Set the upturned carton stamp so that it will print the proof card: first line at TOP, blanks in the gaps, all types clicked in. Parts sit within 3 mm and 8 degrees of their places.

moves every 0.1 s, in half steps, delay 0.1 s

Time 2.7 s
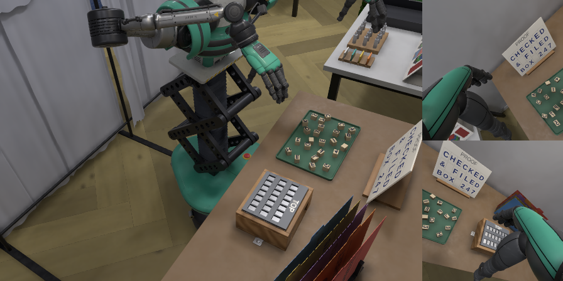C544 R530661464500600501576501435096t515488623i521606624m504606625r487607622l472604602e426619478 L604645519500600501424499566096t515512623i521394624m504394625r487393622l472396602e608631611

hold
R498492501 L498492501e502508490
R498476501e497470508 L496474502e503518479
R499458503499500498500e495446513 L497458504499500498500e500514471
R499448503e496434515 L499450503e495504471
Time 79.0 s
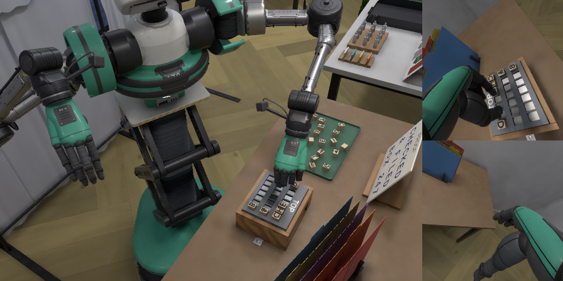C544 R427649390500600500549500413096t515488623i521606624m504606625r487607622l472604602e352656422 L541703419502600508533492594012t515472624i515434626m506456575r490459566l479460560e576635516

L581502605497450499500
L581504605497448499500
L581506605497448499500
L581512605497448499500
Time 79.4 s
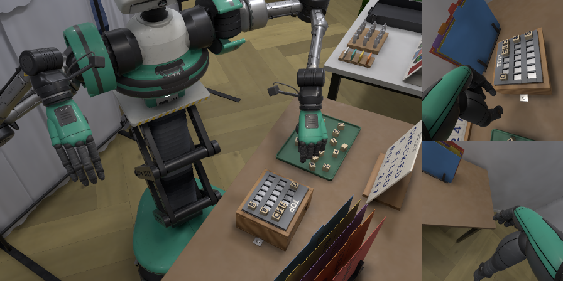C544 R427649390500600500549500413096t515488623i521606624m504606625r487607622l472604602e352656422 L558703441500600505497495600012t515472624i515434626m506456575r490459566l479460560e572638546

L581520605497450499500e433524610
L575540597497452499500e436522588
L567562583497454499500e449514560
L546580558499462498500e475506526
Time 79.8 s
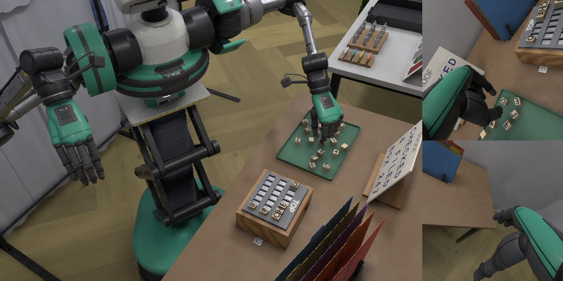C544 R427649390500600500549500413096t515488623i521606624m504606625r487607622l472604602e352656422 L574708463499600501461499592012t515472624i515434626m506456575r490459566l479460560e559643568

L525586530499470498500e502500495
L510572511499478498500e519492480
L504550503499486498500e520490477
L498530501e516492481
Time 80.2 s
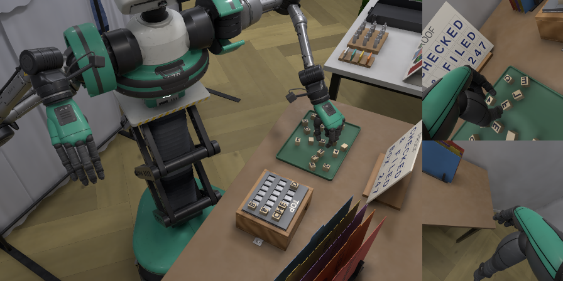C544 R427649390500600500549500413096t515488623i521606624m504606625r487607622l472604602e352656422 L581724471500600500441500580012t515472624i515434626m506456575r490459566l479460560e558643570

L498514501e510494489
L500504500
hold
hold
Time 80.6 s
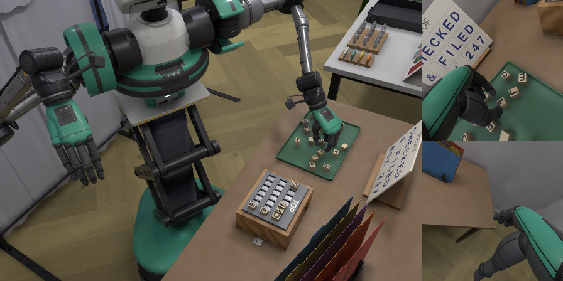C544 R427649390500600500549500413096t515488623i521606624m504606625r487607622l472604602e352656422 L581729472500600500439500579012t515472624i515434626m506456575r490459566l479460560e560642567

hold
L500506500502498499500
L500514500502496499500
L500520500
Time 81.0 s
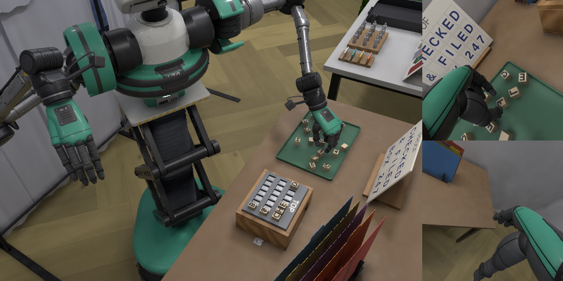C544 R427649390500600500549500413096t515488623i521606624m504606625r487607622l472604602e352656422 L581729471501600500438500578012t515472624i515434626m506456575r490459566l479460560e561642567

L501522502t500498500i500505499
L500518500t500496500i500507499
L498512501t500496500i500506500
L500506500t500496500i501504500e509494491
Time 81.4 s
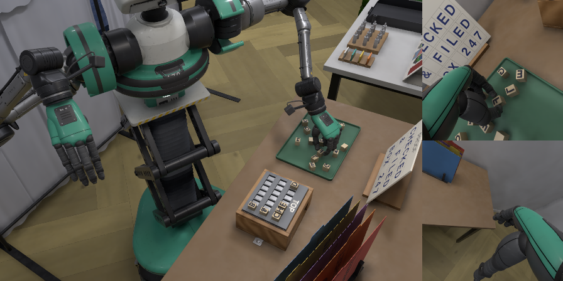C544 R427649390500600500549500413096t515488623i521606624m504606625r487607622l472604602e352656422 L581734471501600500437500578007t515470624i516440625m506456575r490459566l479460560e562642565

Lt500501500i500501500e505492493
Lt500496499i501505498m500500499r500500499l500500499
L500500500t501490497i502510496m500500497r500500497l500500497
Lt501486496i502513495
